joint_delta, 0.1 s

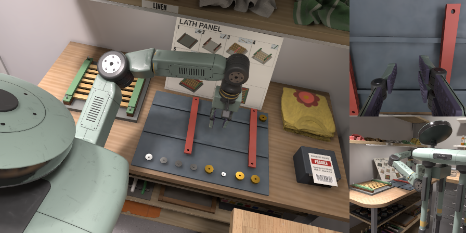R joints -7 116 81 89 64 100 89, 607 -341 908, 0 1 -100, -10 99 1, 34. Torso joints 503. Base. Camera -45 -306 1682, 62 12 -77, 28 -96 8

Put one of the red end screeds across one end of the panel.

R587501525445511496480500 B500500500
